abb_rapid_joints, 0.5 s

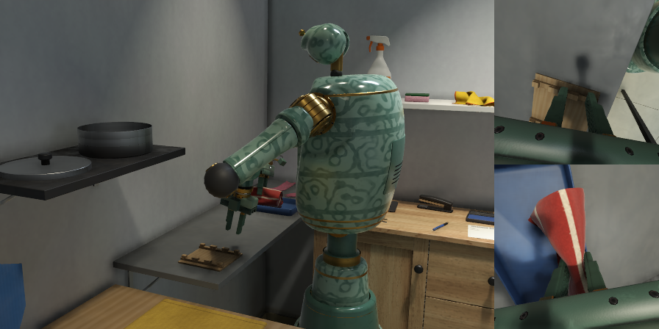R joints 36 53 -47 97 102 -91 -123, 425 -274 75, -1 33 -95, -1 95 33, 22. L joints 48 52 -84 133 69 -103 24, 310 188 82, 21 0 -98, -98 0 -21, 29. Torso joints 419. Base. Camera -454 1641 652, 43 -88 -21, -90 -44 0
T_ROB_R: MoveAbsJ [36.2,52.5,-47.3,97.0,102.0,-91.4,-123.3], vmax, fine, tool0;
T_ROB_R: g_MoveTo 22.5;
T_ROB_L: MoveAbsJ [48.2,51.7,-83.6,133.1,69.4,-103.0,23.7], vmax, fine, tool0;
T_ROB_L: g_MoveTo 28.6;
Set_torso [419.2];
Set_base [0.0,0.0,0.0];

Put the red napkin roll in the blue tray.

T_ROB_R: MoveAbsJ [31.9,54.6,-43.6,87.6,105.6,-87.3,-138.7], vmax, fine, tool0;
T_ROB_R: g_MoveTo 12.7;
